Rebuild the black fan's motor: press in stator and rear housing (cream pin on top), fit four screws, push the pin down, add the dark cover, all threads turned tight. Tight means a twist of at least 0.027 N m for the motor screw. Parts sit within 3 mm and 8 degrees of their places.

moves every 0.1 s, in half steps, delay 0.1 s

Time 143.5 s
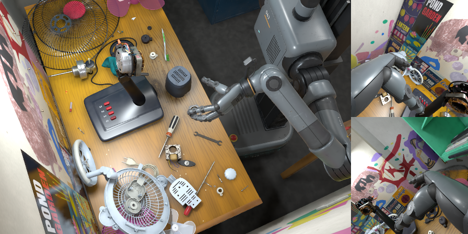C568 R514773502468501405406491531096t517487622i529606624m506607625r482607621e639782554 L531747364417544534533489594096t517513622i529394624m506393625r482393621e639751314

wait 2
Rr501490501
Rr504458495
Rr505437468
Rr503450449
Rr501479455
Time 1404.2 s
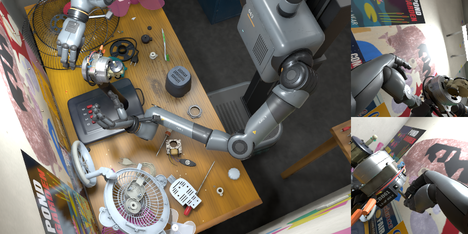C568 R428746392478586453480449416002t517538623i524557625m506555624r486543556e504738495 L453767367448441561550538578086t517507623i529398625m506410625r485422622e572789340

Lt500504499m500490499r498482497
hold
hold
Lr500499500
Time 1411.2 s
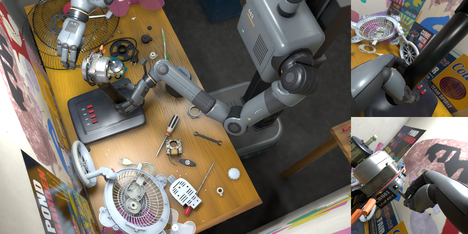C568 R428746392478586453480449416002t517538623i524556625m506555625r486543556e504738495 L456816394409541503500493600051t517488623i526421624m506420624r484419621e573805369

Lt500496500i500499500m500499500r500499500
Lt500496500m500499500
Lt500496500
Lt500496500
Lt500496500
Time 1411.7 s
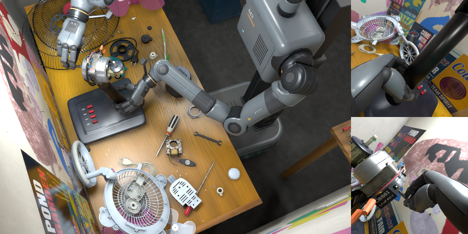C568 R428746392478586453480449416002t517538623i524556625m506555624r486543556e504738495 L456816394409541503501493600044t517481624i527421625m506420625r484418621e573805369

Lt500501500
Lt501487497i499508499m500505499r500502500
Lt503469491i499519497m500510498r500505500
Lt505455481i498527493m500515496r501508499
Rt502515494
Lt505456481i498527493m500516496r501508499
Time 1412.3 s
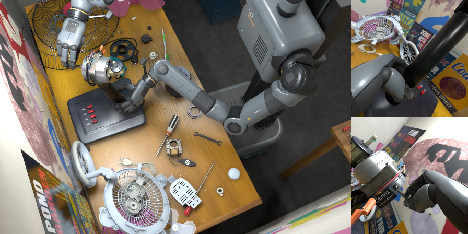C568 R428746392478586453480449416002t517538623i524556625m506555624r486543556e504738495 L456816394409541503501493600039t517478623i526423624m506421624r484420621e573805369

hold
hold
hold
L504498500
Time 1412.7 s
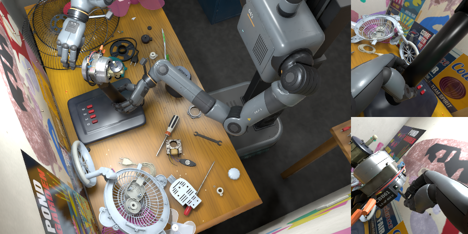C568 R428746392478586453480449416002t516538623i524556625m506555624r486543556e504738495 L456816394409541504501493600039t517478623i526424625m506422624r484420621e573805368

R504500500 L510496503
R510500503 L516496505
R517500506 L524496507
R525500508 L532496510
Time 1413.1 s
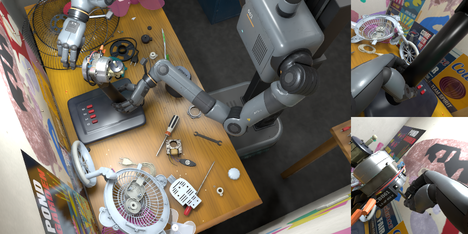C568 R429746393478586453480449416002t516538623i524557625m506555624r486543556e504738497 L457816395409541504501493600039t517478623i526423625m506421625r484420621e574806368

R528500508 L533496511t505455480i498527492r501507499
R524504507e504494521 L535496512
R520504510 L532496510
R512500507 L519496507
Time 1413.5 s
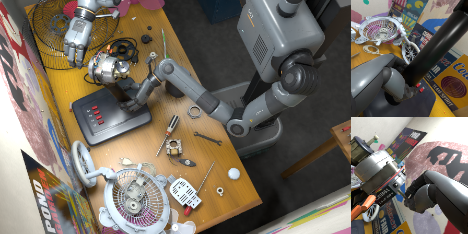C568 R435746394479586453480450416002t517538623i524557625m506555624r486543556e505737502 L462816396409541504501493600037t517477623i526424624m506422624r484420621e577807368

hold
hold
hold
hold
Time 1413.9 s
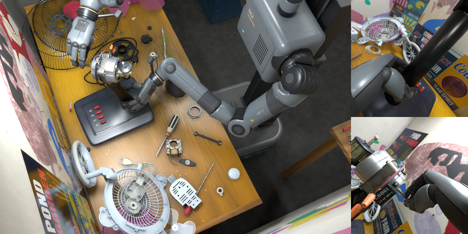C568 R436746394479586453481450416001t517538623i524557625m506555624r486543556e505737503 L463816396409541503500493600037t517477623i526425624m506422624r484420621e577808368

L502496504500500500500
hold
hold
hold
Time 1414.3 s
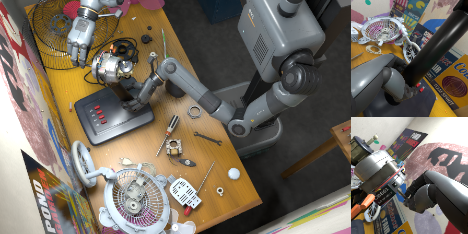C568 R436746394479586453481450416001t518538623i524557625m506555624r486543556e505737503 L463816396409541503500492600037t517477623i526425624m506422624r484420621e577808368

hold
Rt500514495m500496498
hold
R497500505 L503496502
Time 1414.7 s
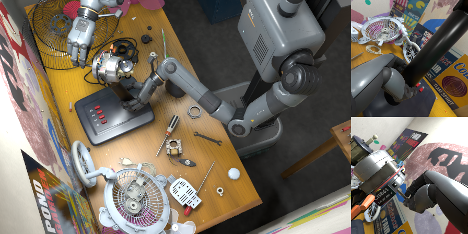C568 R436746394479586453481450416001t518538623i524556625m506554624r486543556e505737503 L463816396409541504500492600037t516477623i526425624m506422624r484420621e577808368

R504500505 L509498505
R514500508 L515498509
R521500512 L525496513
R526500516 L532496517
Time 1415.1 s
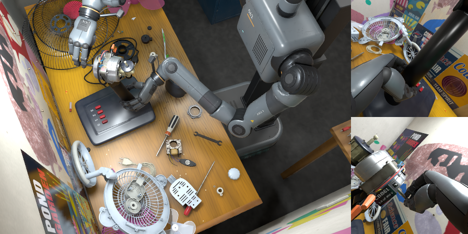C568 R438746395479586453480450416001t517538623i524557625m506555624r486543556e506737506 L465816397409541504501492600037t516476623i526425624m506422624r484420621e579808368

R528500515 L534498518e512508496
R528500515 L533498515e510506495
R524500515 L531498514
R519500511 L528498512
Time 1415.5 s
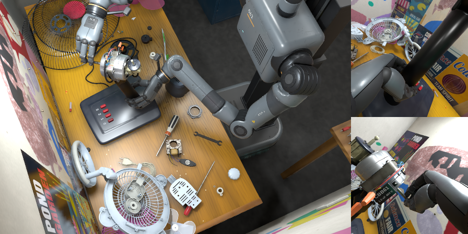C568 R443746397479586453480450416001t517538623i524557625m506555624r486543556e508736511 L470816400409541504501492600036t516475623i526425624m506422625r484420621e581810367

R513500510 L523498509
R508500507
L510500503
hold
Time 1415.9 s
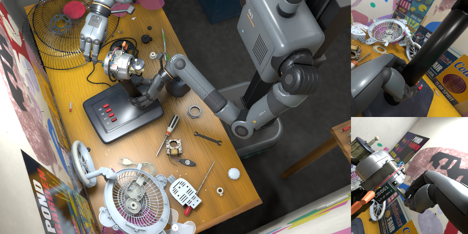C568 R445746398479586453480450416001t517538623i524557625m506554624r486543556e509736513 L472816401409541504500492600035t516475623i526425624m506422624r484420621e582810367

L505502503
hold
hold
hold
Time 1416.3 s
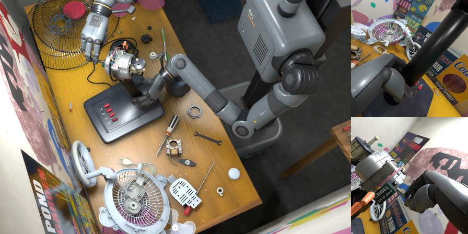C568 R446746398479586453480450416001t517538623i524557625m506554624r486543556e509736513 L472816401409541504501492600035t516475623i526425624m506422624r484420621e582810367

hold
Rt500513496 Lt507458480r500508499
hold
hold
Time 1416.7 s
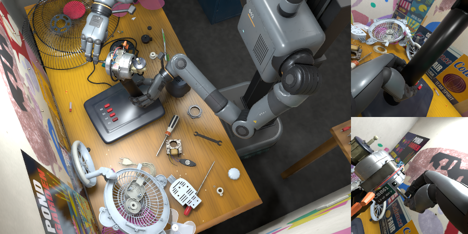C568 R446746398479586453480449416000t517540623i524557625m506554624r486543556e509736513 L473816401409541504501492600034t517475623i526426624m506423624r484420621e582810367

hold
Rt502506498i499493498m500496498r500500501
Rt502500500i500497499m500499499r500499502
Rt501499500m500499500r500498503
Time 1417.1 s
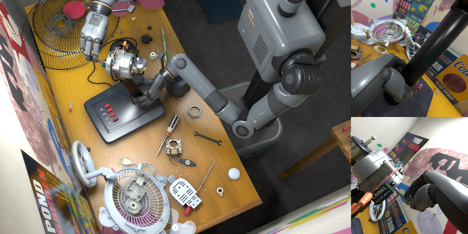C568 R446745399478586453480449416000t516544622i524555624m506553623r486543557e509736513 L473816401409541504501493600034t517475623i526426624m506423624r484420621e582810367

Rr500499504 L498500499
hold
Rr500500502
Rt501500500i500497499m500500499 Lt504473491i499515497m500509498r500505500
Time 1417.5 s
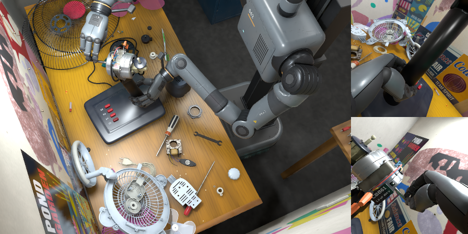C568 R446745398478586453481449416000t516543622i524555624m506554624r487542561e509736513 L473816401409541504501493600034t517475623i526426624m506423624r484420621e582810367

Rt501495501i500501500m500504500r500499503 Lt501495499i500503500m500502500r500501500
Rt500489502i501507501m500509501r500499504 Lt500501500i500499500m500499500r500499500
Rt500487502i501509500m500511501r500499505 Lt500501500i500499500m500498500r500498500
Ri501508500 Lt500501500i500498500m500498500r500498500
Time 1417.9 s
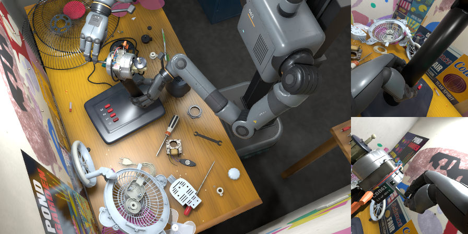C568 R445746399479586454480450416012t517533623i525562625m506562624r487540565e509736513 L472816401409541504501493600038t517477623i526424624m506421625r484419621e582810367

Lt500501500i500498500m500497500r500497500
Ri500501500 Lt500510500i501493500m500493500r499493500
Lt500516500i501487500m500488500r499488500
Lt500519500i502484500m500485500r499485500
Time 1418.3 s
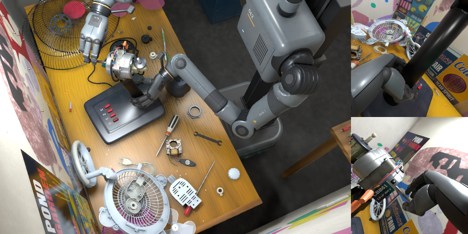C568 R445746399479586453480450416020t517529624i525566625m506565624r487540567e509736513 L472816401409541503500493600055t517486623i527416624m506414625r484411621e582810367

Li501489500r499490500
Li500496500m500496500r500497500
Li500501500m500502500r500502500
Lm500504500r500503500
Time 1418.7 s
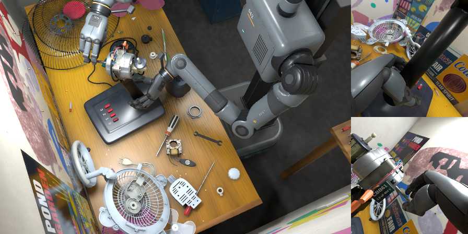C568 R445746399479586453480450416020t517529624i525565625m506565624r487540567e509736513 L472816401409541503500493600077t517499623i528406624m506405625r483403621e582810367

Lm500503500r500504500
hold
L503500499r500502500
R500500500500502500500 L507498500r500501500
R501502498499504502500 L514494499
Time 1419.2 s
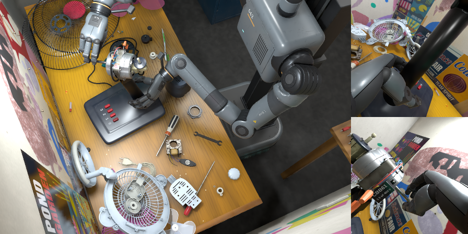C568 R445746399478586453480450416020t517529624i525565625m506565624r487540567e509736513 L473816401409541503500493600076t517499623i528407624m506407625r483407621e582810367

R503504495499506502500 L523488500
R506506494496508502500 L538482500
R507506492496508502500e505494510 L548476499
R507508492496508502500e505490508 L558470498
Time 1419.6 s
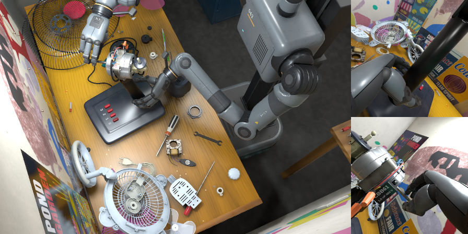C568 R446747398475585453477448418020t517529624i525565625m506565624r487540567e510735514 L479813401409541503500493600076t517499623i528407624m506407625r483407621e587812365

R506504494496508502500 L559462496e540516496
R504502498497504501500 L555454487e543516503
L543456484
L521474489
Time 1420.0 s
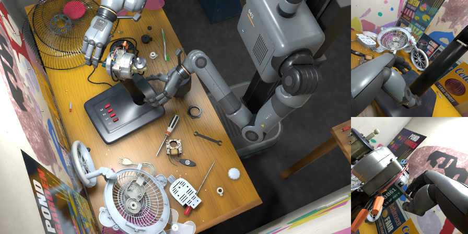C568 R446748397472584453474446420020t517529624i525565625m506565624r487540567e510734515 L491804399409541504501492600076t517499623i528407624m506407625r483407621e595814364

hold
R498502499
hold
hold
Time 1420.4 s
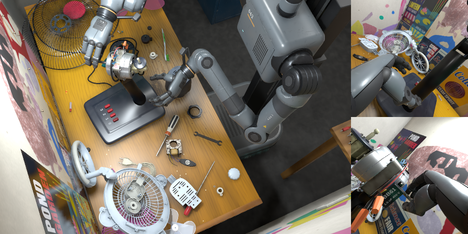C568 R446748397472584453474446420020t517529624i525565625m506565624r487540567e510735515 L492802398409541503500492600076t517499623i528407624m506407625r483407621e595814363

hold
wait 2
R502496501t500505500i500496500m500496500
R502492501t500506500i500495500 L502498501
R502494501t500506500i500495500m500495500
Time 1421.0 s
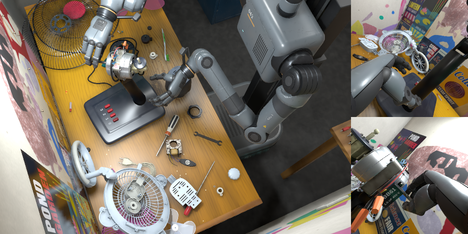C568 R446747397472584453474446420013t517532624i525562625m506562624r487540567e510734515 L493802398409541503500492600076t517499623i528407624m506407625r483407621e595814363

Rt500505500i500495500m500495500
Rt500505500i500495500m500495500
Rt500503500i499495500m500495500
Rt500500499i499494500m500500499
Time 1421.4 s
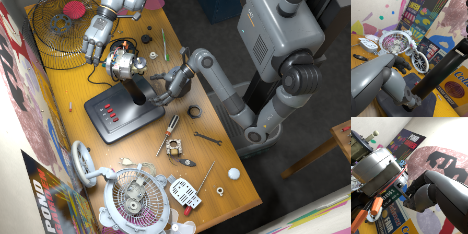C568 R447747397472584453474446420005t517536624i524557625m506558625r487540567e510734515 L493802398409541503500492600076t517499623i528407624m506407625r483407621e595814363

Rt500506498i500498499m500498499
Rt501514495i500495497m500495497r500500498
Rt502521492i499492496m500491496r500500497
Rt503522492i499491496m500490496r500500497 L500500500
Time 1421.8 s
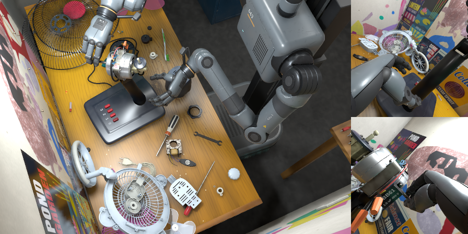C568 R446747397472584453474446420002t516538623i524555624m506557624r487540565e510734515 L493802398409541503500492600076t517499623i528407624m506407625r483407621e595814363

Rr500500497
Rr500500497
Rr500500497
R500494500r500500497
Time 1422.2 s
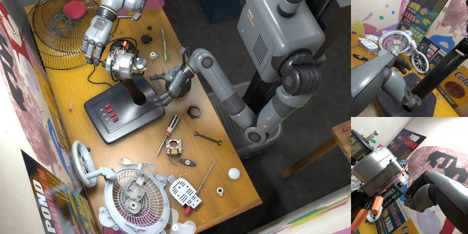C568 R446747397472584453474446420001t517538623i524555624m506557624r487540561e510734515 L493802398409541503500492600076t517499623i528407624m506407625r483407621e595814363

R499492502
Rr500501497
hold
R502494501
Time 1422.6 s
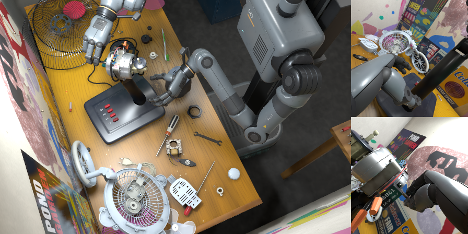C568 R446747397472584453474446420001t517538624i524555624m506556624r487541558e510734515 L493802398409541503500492600076t517499623i528407624m506407625r483407621e595814363

Rr500501499
Lt505497501i500497500m500499500
Lt532479500i501488498m500490500r500497500
Lt553453488i503469488m500475498r498484498
